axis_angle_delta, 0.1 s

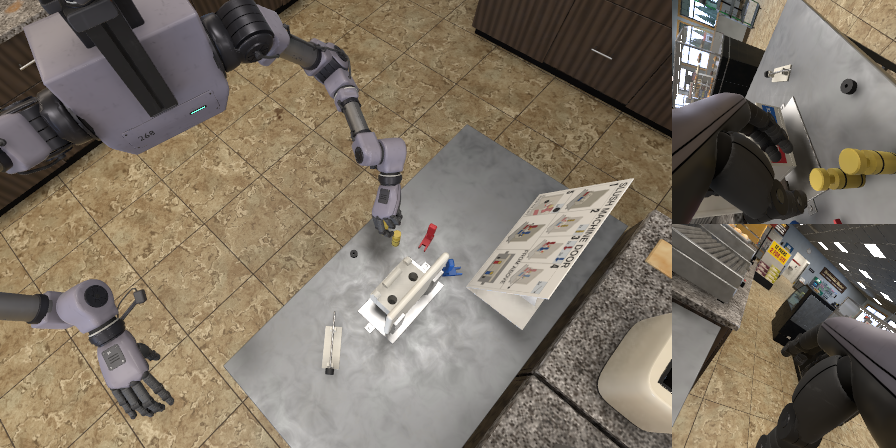R 499 -300 1164, 34 0 -94, 94 0 34, 96, tips 15 -12 123, 26 105 124, 5 106 125, -16 106 122, -40 102 103. L 410 379 970, 46 20 -87, -40 91 0, 40, tips 15 -19 124, 23 -74 125, 5 -74 126, -11 -40 66, -27 -37 60. Base. Camera 763 52 2010, -39 16 -91, 52 85 -7

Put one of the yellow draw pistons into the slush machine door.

right position: 0.0 0.0 0.0; thumb: 0.0 0.0 0.0; index: 0.0 0.0 0.0; middle: 0.0 0.0 0.0; ring: 0.0 0.0 0.0; little: 0.0 0.0 0.0
left position: 0.3 0.2 -1.1; rotation: -0.40 0.63 0.66 0.1; gripper: 4.0; thumb: 0.0 0.0 0.0; index: 0.0 0.0 0.0; middle: 0.0 0.0 0.0; ring: 0.0 0.0 0.0; little: 0.0 0.0 0.0
